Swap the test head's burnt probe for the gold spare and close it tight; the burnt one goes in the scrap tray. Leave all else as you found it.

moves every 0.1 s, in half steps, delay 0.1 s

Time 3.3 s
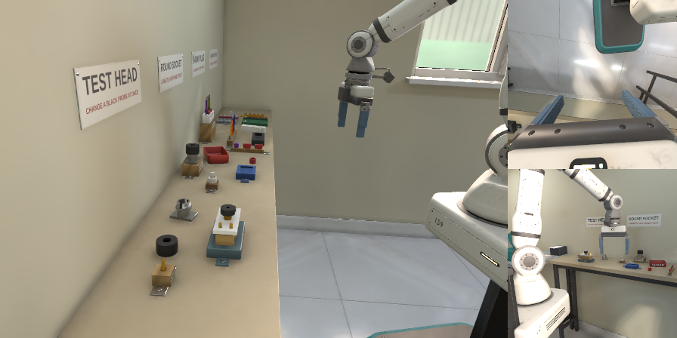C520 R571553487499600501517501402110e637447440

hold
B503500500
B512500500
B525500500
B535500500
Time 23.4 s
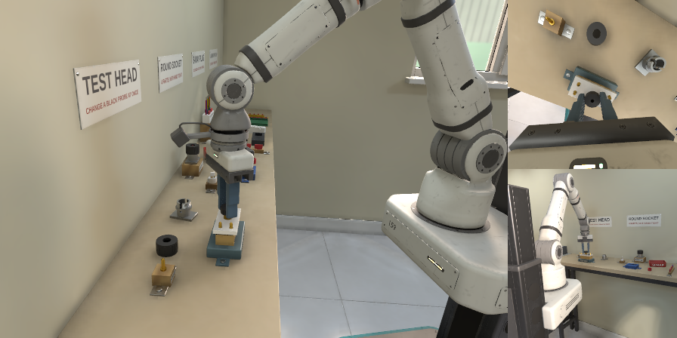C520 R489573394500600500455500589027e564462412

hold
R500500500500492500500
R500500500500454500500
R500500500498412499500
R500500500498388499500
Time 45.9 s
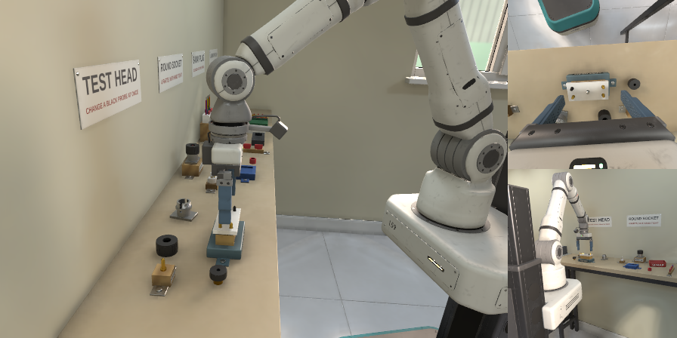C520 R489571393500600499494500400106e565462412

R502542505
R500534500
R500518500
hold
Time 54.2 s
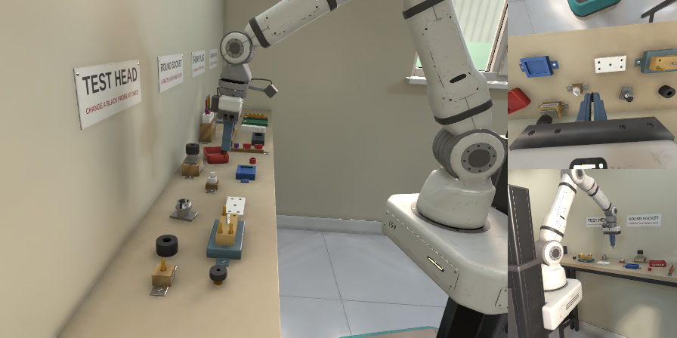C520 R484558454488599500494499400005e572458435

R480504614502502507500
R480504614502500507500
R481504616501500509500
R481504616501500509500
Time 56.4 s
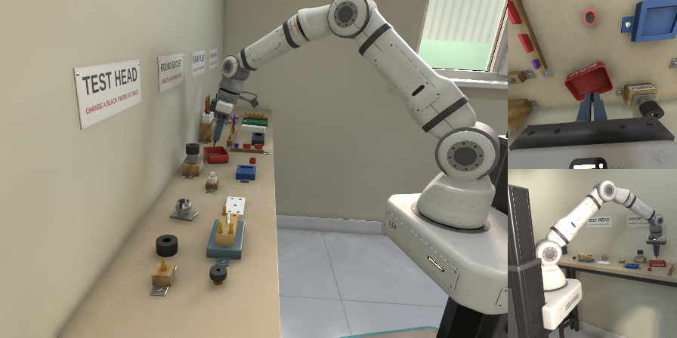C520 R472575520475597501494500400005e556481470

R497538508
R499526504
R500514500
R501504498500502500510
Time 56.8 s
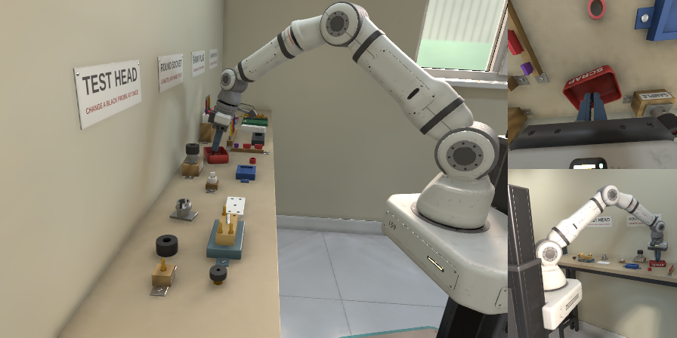C520 R472583521474597501494500400005e554484472

hold
hold
hold
hold
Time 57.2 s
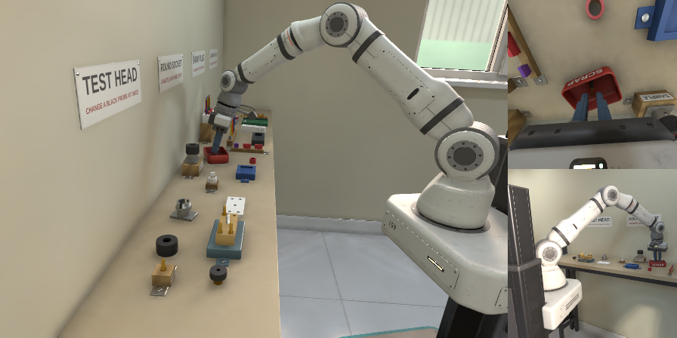C520 R472583521475597501493500400015e554484471

hold
hold
R499470502
R500440500
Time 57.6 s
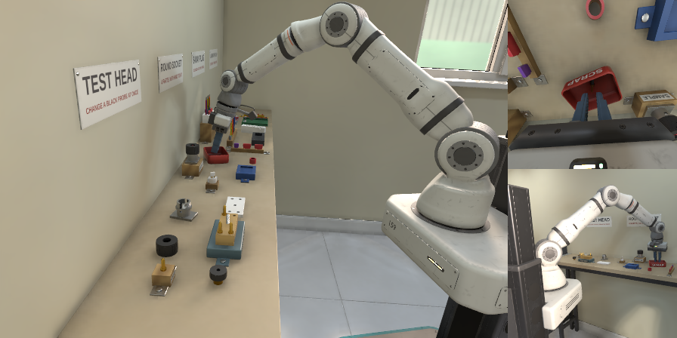C520 R472583521475597501493500400015e555484471

R500416494
R500416481500500500511
R497430454501498498500
R498454427499498496500
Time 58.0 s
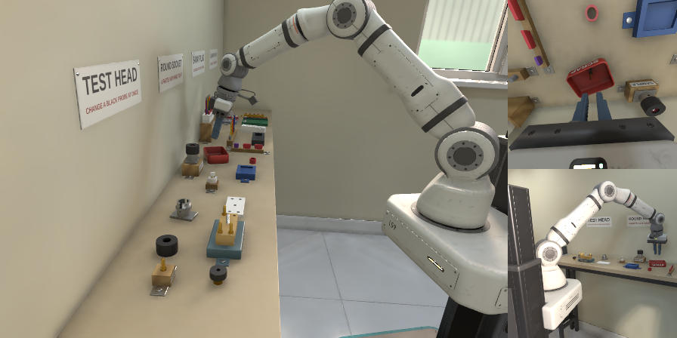C520 R472567519474597502493500400018e559477466

R495476403500500494500
R497490391500500494500
R497494385500500494500
R496494384499500491500
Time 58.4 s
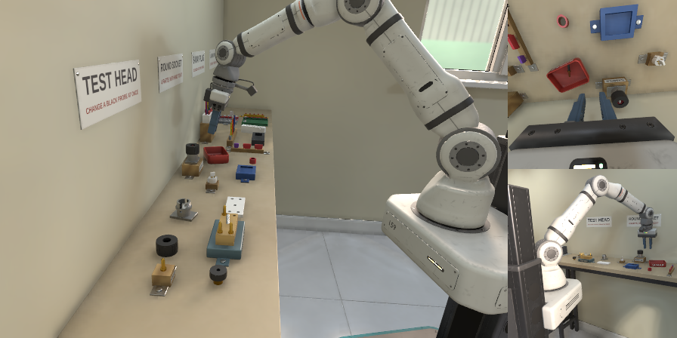C520 R471562498478598502494500400026e560470455

R495494386499500491500
R496496384498500493500
R497494385498500493500
R496494384498500493500
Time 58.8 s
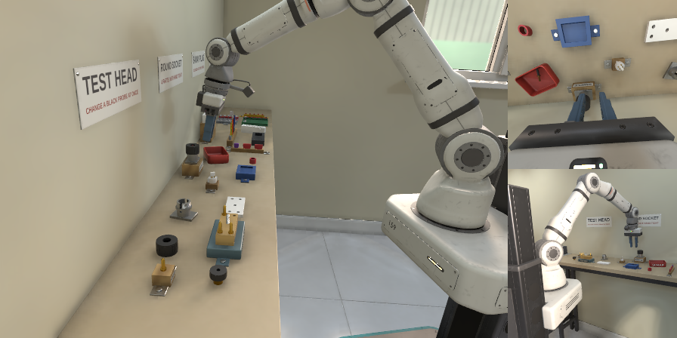C520 R470561475483599501494500400026e561466444

R496496384498500493500
R496496384500500494500
R497496387500500494500
R495494386499500491500
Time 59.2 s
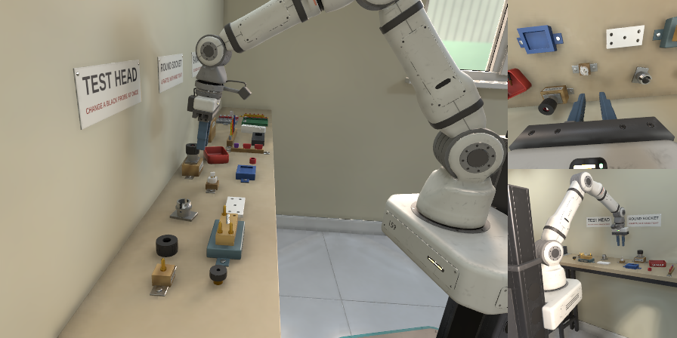C520 R469560451488599501493500400026e560465434

R495494386498500493500
R496494384498500493500
R496494384498500493500
R496494384498500493500
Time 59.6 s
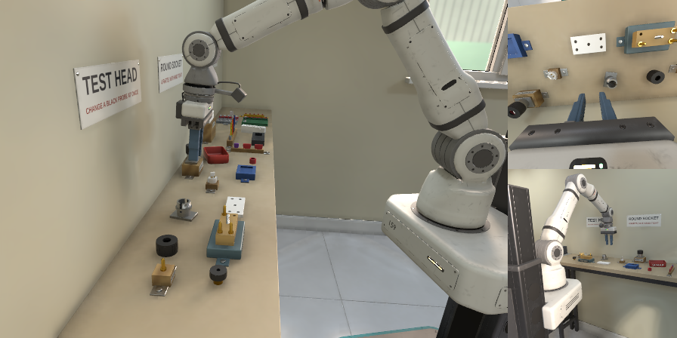C520 R468559427493600501493500400026e558466425

R495498386500498494500
R495500386500498494500
R495504386500500494500
R495510386499500496500
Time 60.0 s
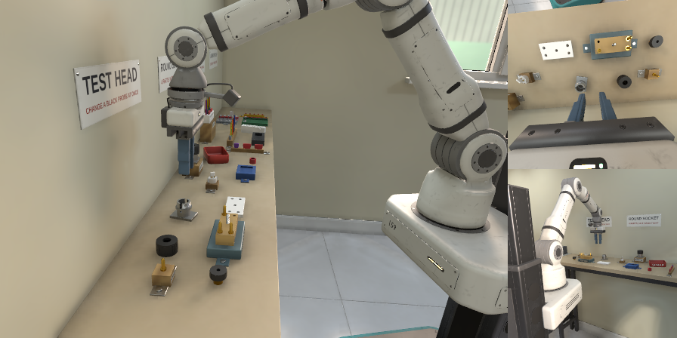C520 R467559404498600501494501400026e554469414

R495516386499500497500
R494522388
R494528390
R494530396
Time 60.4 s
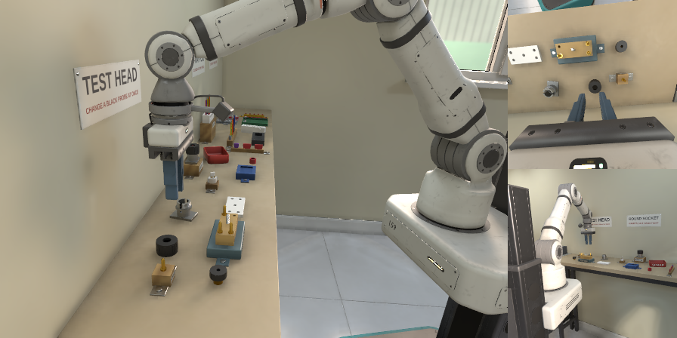C520 R466562380500600501494501400026e550476404

R495536416
R498544440
R499548466
R501548485
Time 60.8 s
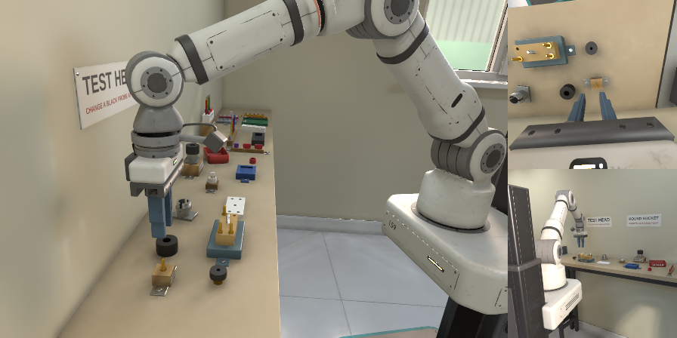C520 R465570364500600500494500400026e547482396

R501530498
R499512502
hold
hold
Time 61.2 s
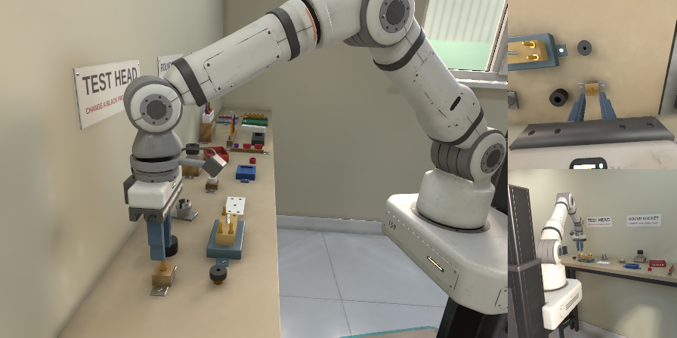C520 R465576363500600500494500400026e546483396

hold
R502514501
R502528501
R502534501
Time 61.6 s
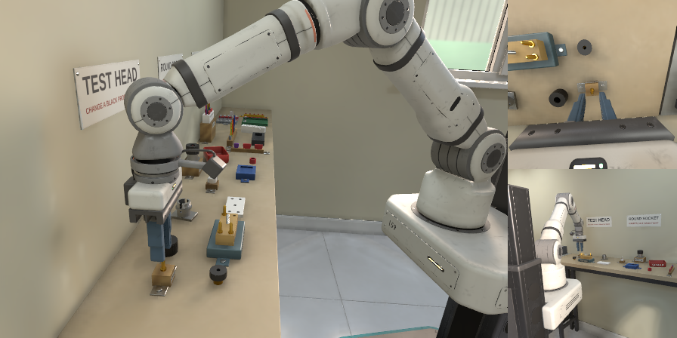C520 R465579364500600500494500400026e545484395

R500526500
R502516501
hold
hold
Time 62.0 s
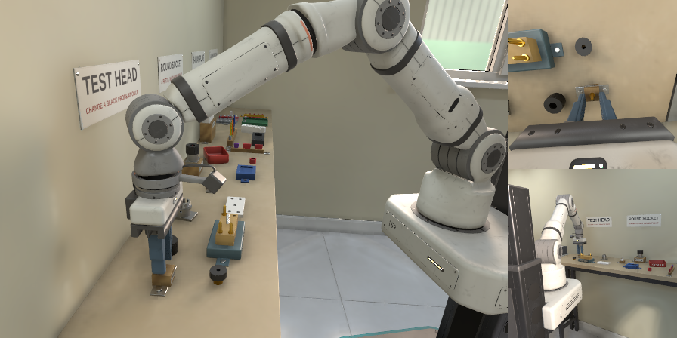C520 R465582364500600500494500400026e544486395

R500500500500500500474
hold
hold
hold
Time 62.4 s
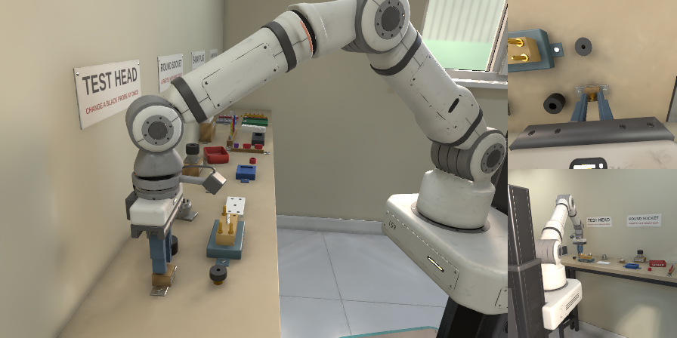C520 R465583364500600500494500400010e544486395

hold
R500498500
hold
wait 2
R500486500
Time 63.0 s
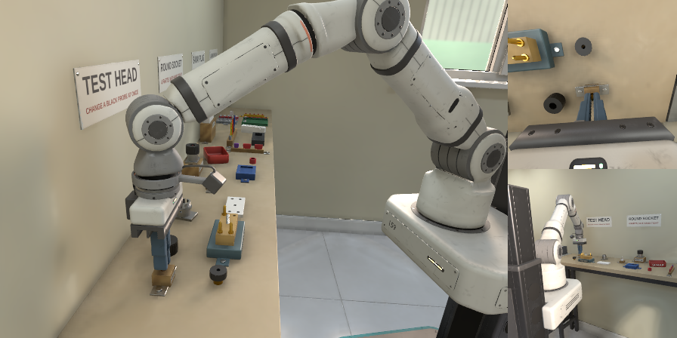C520 R465582364500600500494500400005e544486395

R500472500
R500456500
R502450501
R501440503
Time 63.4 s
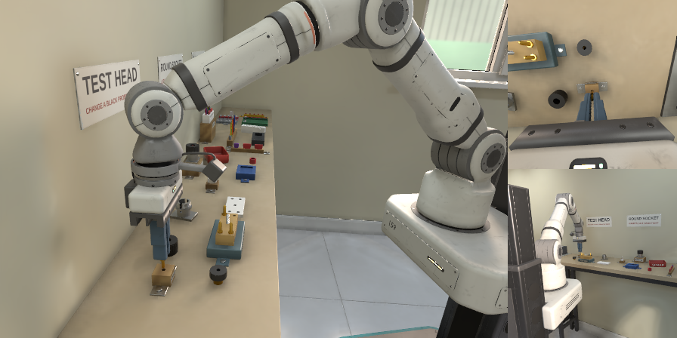C520 R465575364500600500494500400005e546483396

R506436508
R517446523
R530464542
R544482562
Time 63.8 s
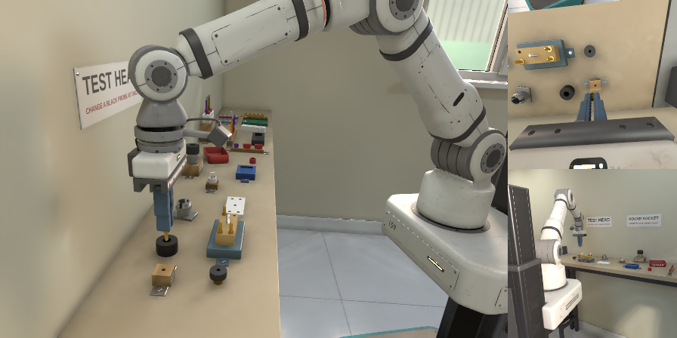C520 R468564368500600500494500400005e551476399

R553492573
R560498582
R562500585
R563500587
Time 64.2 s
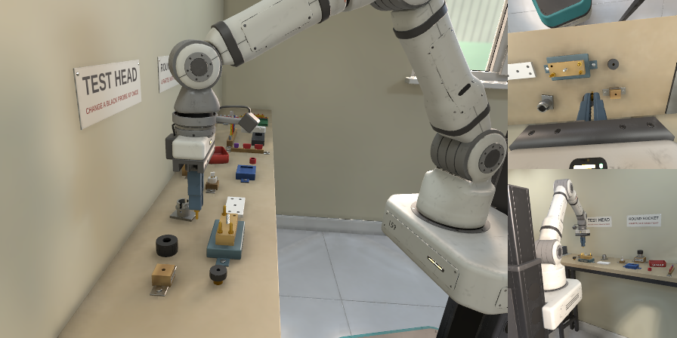C520 R480564384499600500494500400005e561465408

R560500584
R553500573
R542504557
R527518537
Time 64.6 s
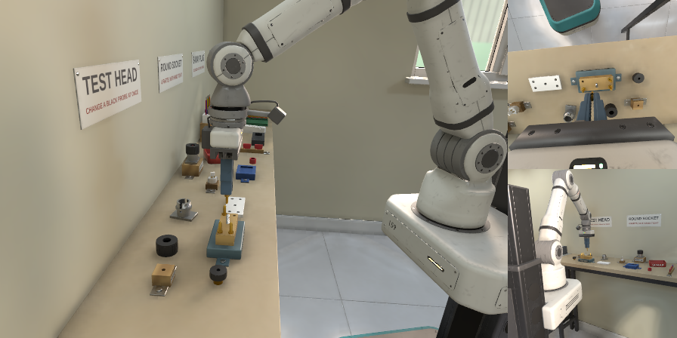C520 R490564399500600500494500400005e570459415

R516530520
R506538508
R501534503
R500522500
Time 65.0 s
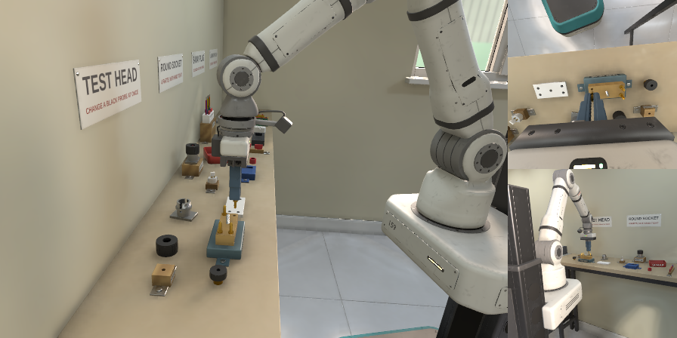C520 R492571402500600500494500400005e568460416

R500508500
hold
hold
R500502500
R500506500
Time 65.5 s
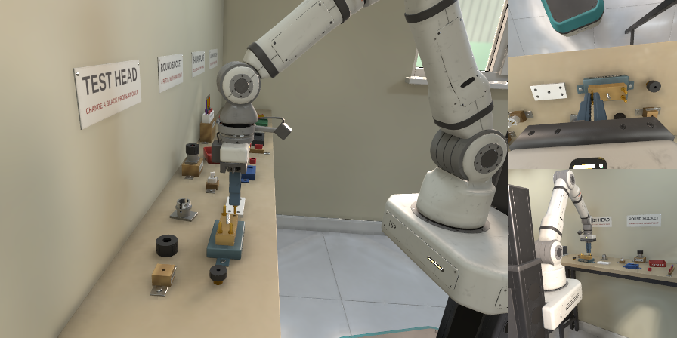C520 R492572402500600500494500400005e568460416

R500508500
R500510500
R500510500
R500510500
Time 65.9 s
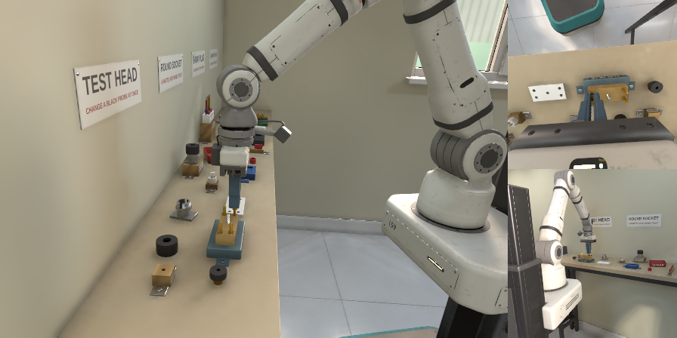C520 R492574402500600500494500400005e567461415

R500510500
R502510501
R502508501
R502508501
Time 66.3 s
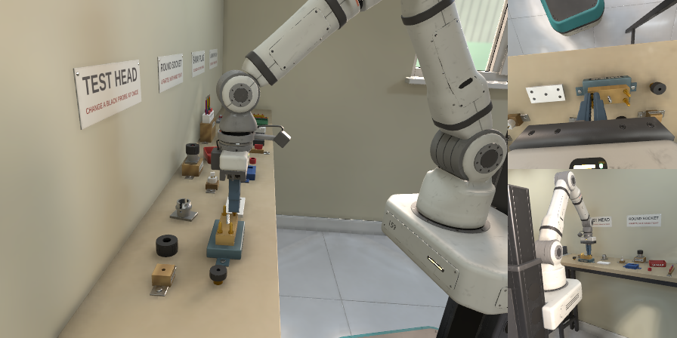C520 R492576402500600500494500400005e566461415

R500508500
hold
hold
hold
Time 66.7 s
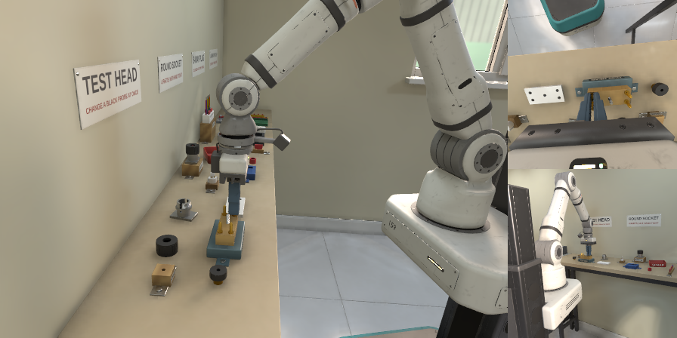C520 R492577402500600500494500400005e565462415

R502500501500500500515
hold
hold
hold
R500488500
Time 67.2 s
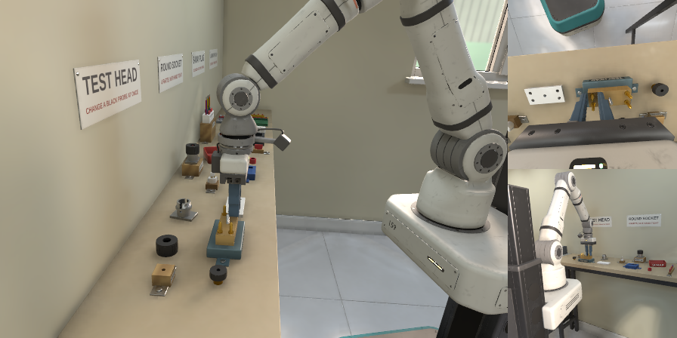C520 R492577402500600500494500400020e565462415

R501470498
R501456504500500500540
R499454516500500500540
R498466537500500500540
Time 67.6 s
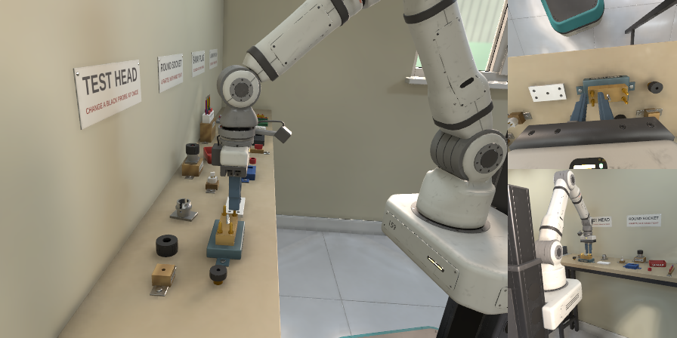C520 R492571403500600500494500400027e569459416

R499482559498500499540
R500496580498500499540
R498500597500500500540
R499504595502500501540
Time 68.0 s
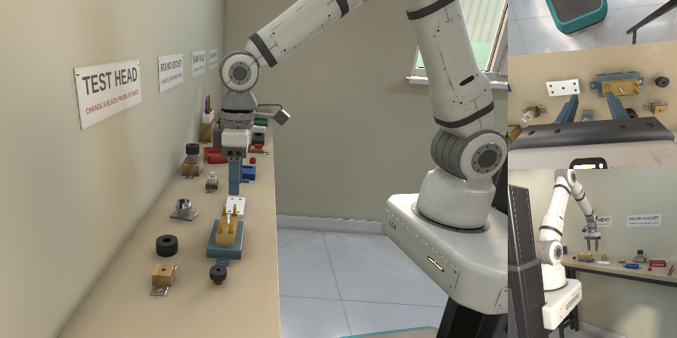C520 R492568416500600499494499400063e570458423

R499512582502500501540
R499530559500500500532
R500550536
R500560517
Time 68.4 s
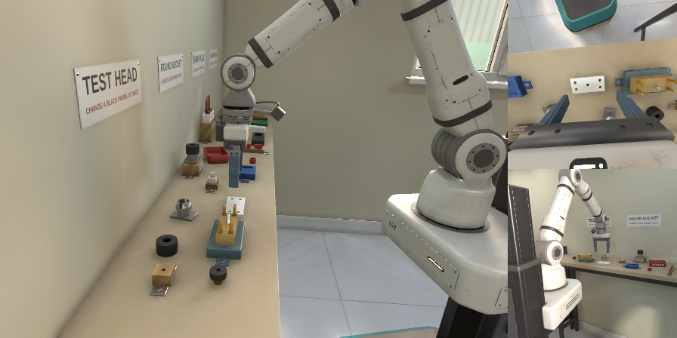C520 R492572431500600499494499400099e567460428

R501558504
R500542500
hold
hold
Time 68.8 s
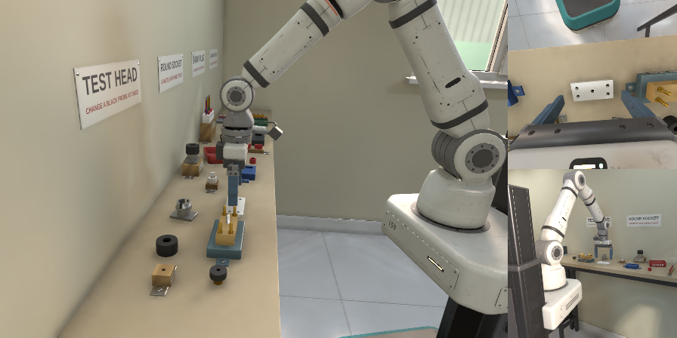C520 R492582432500600500494500400108e562463428

hold
hold
R500500500
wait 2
R500518500
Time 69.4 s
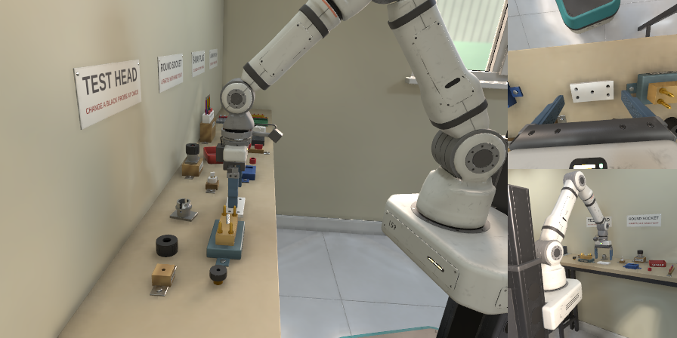C520 R492582432500600500494500400108e562463428

R500534500500498500500
R501540498
R501530498
R500516500
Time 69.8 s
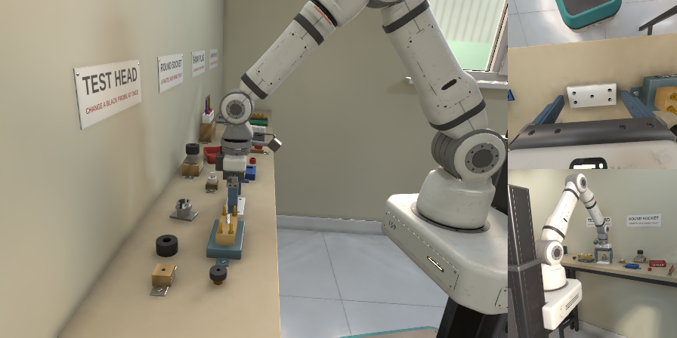C520 R492589432500600500495500400108e559465428

hold
R500500500
R502498501500500500474
hold
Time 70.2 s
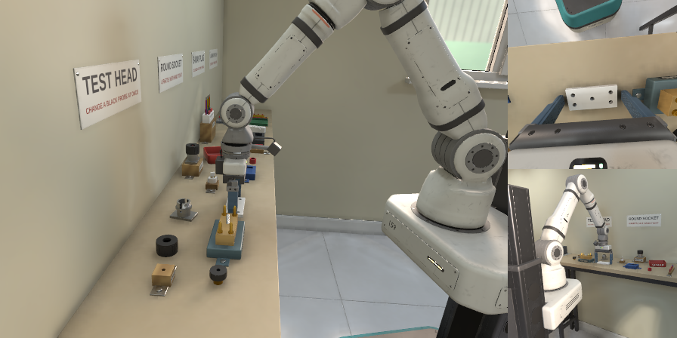C520 R492590432500600500495500400108e558466428

R500500500
hold
hold
hold
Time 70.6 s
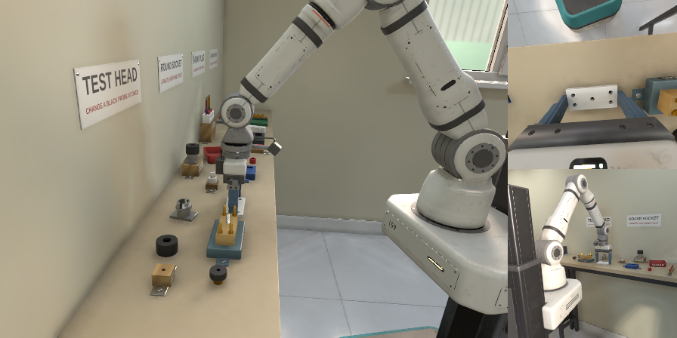C520 R492590432500600500495500400091e558466428

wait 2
R500476500
R500450500
R500424500
R501416498
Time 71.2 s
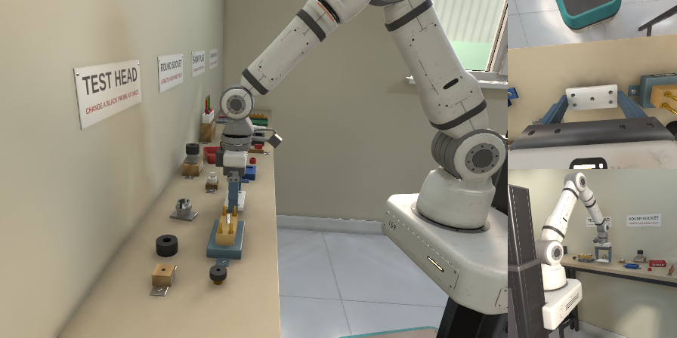C520 R492581432500600500495500400091e563462428

R498422489
R498438474
R498466451
R496484431
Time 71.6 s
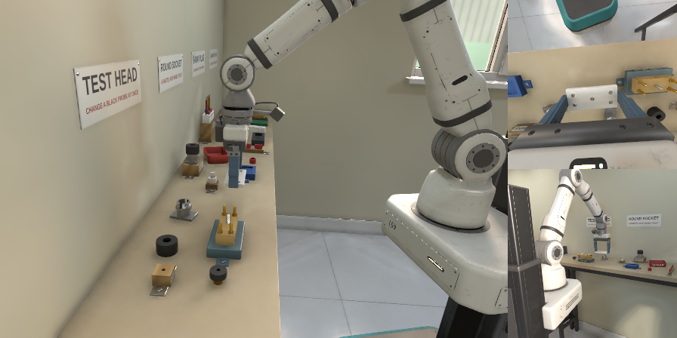C520 R492568427500600500495500400091e569458426

R494496413
R492500402
R494500396500502500500
R494500401
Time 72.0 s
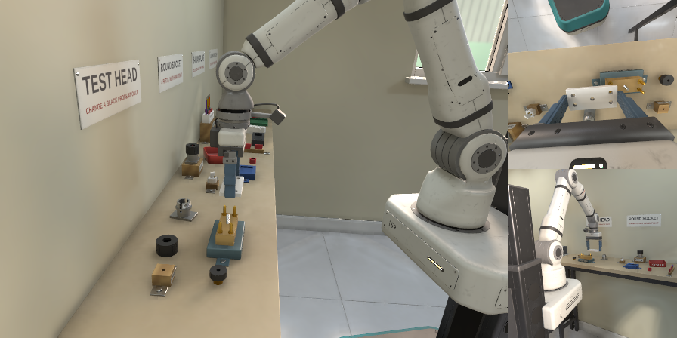C520 R490568408500600500494500400091e568459418

R496502418
R498508440
R497518465
R499524485
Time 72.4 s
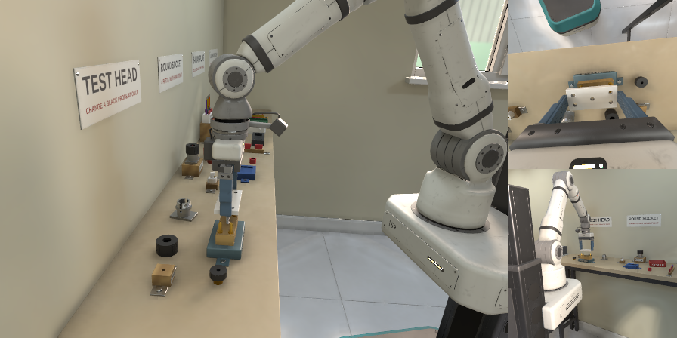C520 R489570394500600500494500400091e566461412

R499518496
hold
R500500500
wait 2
R500502500
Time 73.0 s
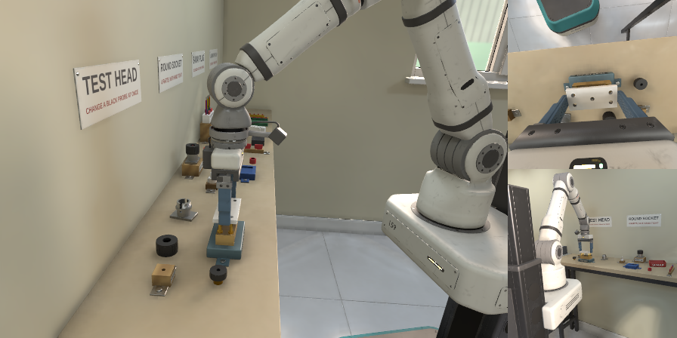C520 R489572394500600500494500400091e565462412

R500506500
R500510500
R502510501
R502510501
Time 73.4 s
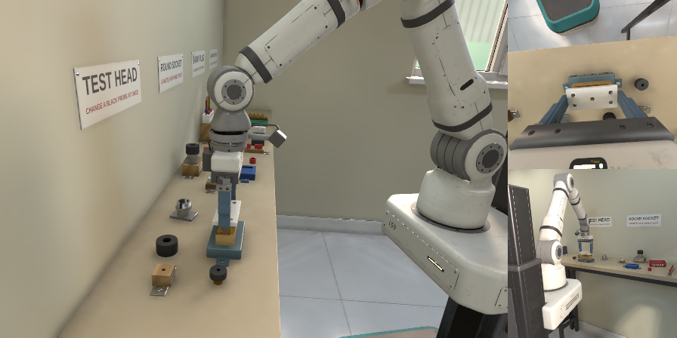C520 R489574394500600500494500400091e564463412

R500510500
R500512500
R500512500
R500512500
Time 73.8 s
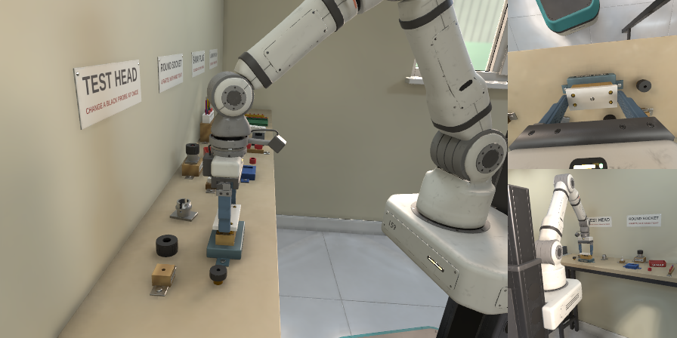C520 R489576394500600500494500400091e563463411

R500512500
hold
R502504501
hold
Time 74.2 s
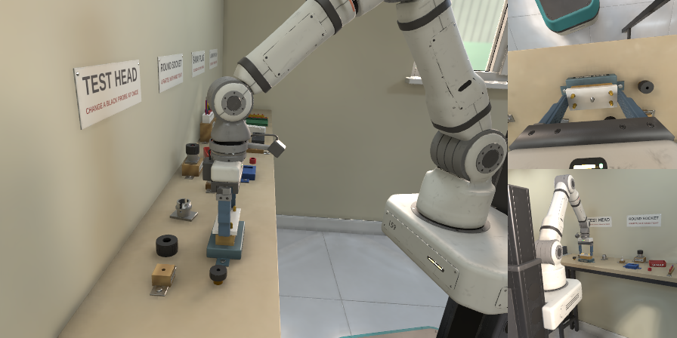C520 R489578394500600500494500400091e562464411

hold
R500500500
hold
hold
hold
R500500500500500500511
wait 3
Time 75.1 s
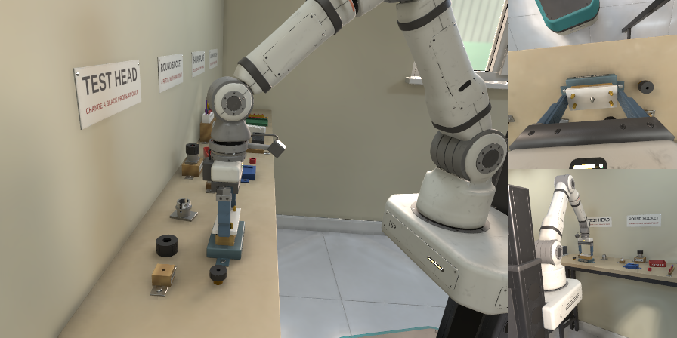C520 R489578394500600500494500400102e562464411

R500492500
R500474500
R501460496500500500460
R499452489500500500460
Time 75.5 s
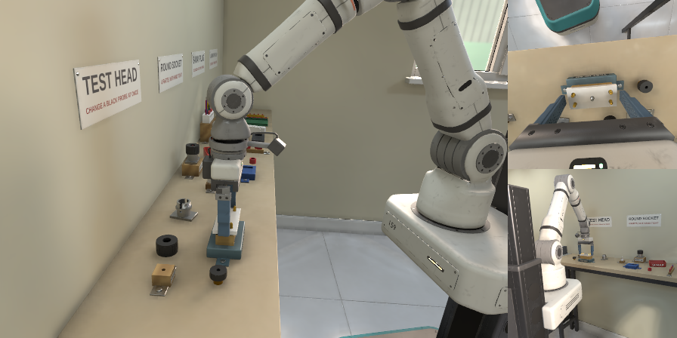C520 R489575394500600500494500400102e564463412

R498458476500500500460
R497474454500500500460
R498492434500500500460
R494500413500500500465
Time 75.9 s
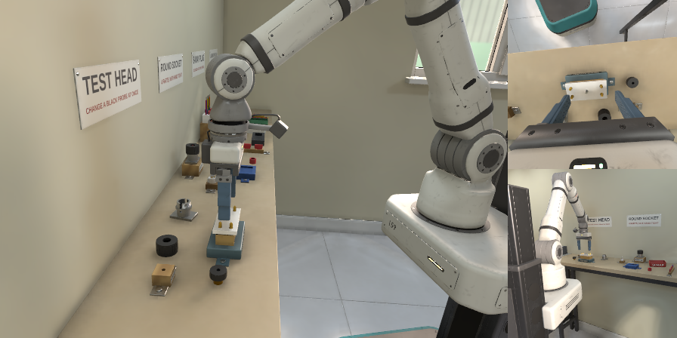C520 R489568387500600500494500400075e566462409

R494502407
R494504413
R496514431
R497534454
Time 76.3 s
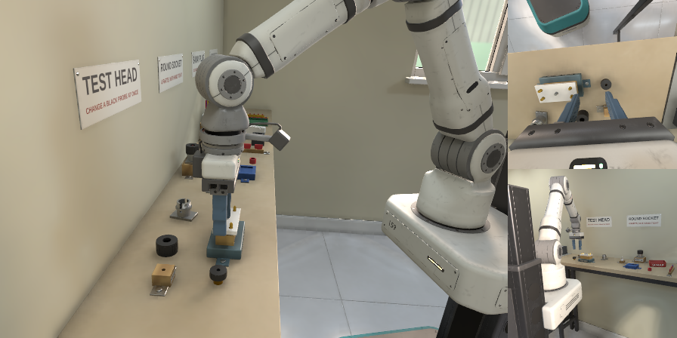C520 R488569369500600500494500400045e563466400

R498550474
R499552489
R501540496
R502522501
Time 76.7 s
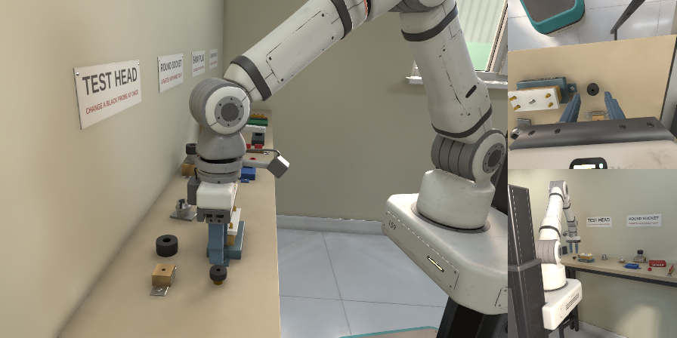C520 R488578364500600500494500400045e559470397

hold
hold
hold
hold
R498516499
